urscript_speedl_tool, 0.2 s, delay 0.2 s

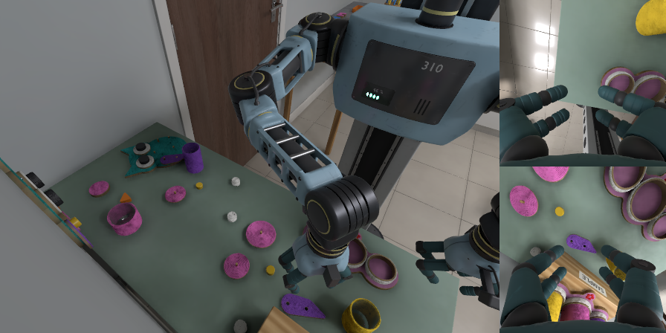R 112 487 188, 0 100 0, 99 0 14, 51, tips 19 -34 131, 19 33 131, -19 33 131, -19 -33 131. L 380 517 192, 0 100 0, -92 0 40, 35, tips 18 26 110, 19 -26 110, -19 -25 110, -19 26 110. Base. Camera 618, 0 72 70, 100 1 0

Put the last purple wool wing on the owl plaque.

speedl(in_tool([0.004, -0.020, 0.043, 0.00, 0.00, 0.18]), a=5) # right
rq_move(162) # right
set_thumb([0.000, 0.012, 0.000]) # right
set_index([0.000, -0.012, 0.000]) # right
set_middle([0.000, -0.012, 0.000]) # right
set_ring([0.000, 0.012, 0.000]) # right
speedl(in_tool([0.000, 0.000, 0.000, 0.00, 0.00, 0.00]), a=5) # left
rq_move(176) # left
set_thumb([0.000, 0.000, 0.000]) # left
set_index([0.000, 0.000, 0.000]) # left
set_middle([0.000, 0.000, 0.000]) # left
set_ring([0.000, 0.000, 0.000]) # left
set_base([0.000, 0.000, 0.00])
